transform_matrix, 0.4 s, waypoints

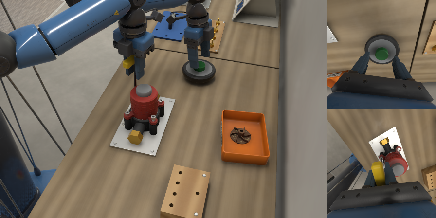R 368 175 153, -1 0 -100, 98 -18 -1, 22. L 489 412 72, 15 -3 -99, 22 98 0, 66. Base. Camera 692 -474 711, -25 67 -70, 93 36 2
right matrix: 0.181 0.983 -0.007 0.368 0.983 -0.181 0.002 0.175 0.000 -0.007 -1.000 0.153; gripper: 0.022
left matrix: -0.964 0.216 0.155 0.489 0.214 0.976 -0.034 0.412 -0.158 0.000 -0.987 0.072; gripper: 0.066
base: 0.000 0.000 0.000

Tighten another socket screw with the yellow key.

right matrix: 0.218 0.976 0.002 0.368 0.976 -0.218 -0.004 0.175 -0.003 0.003 -1.000 0.160; gripper: 0.000
left matrix: -0.964 0.216 0.153 0.489 0.213 0.976 -0.035 0.412 -0.156 -0.001 -0.988 0.072
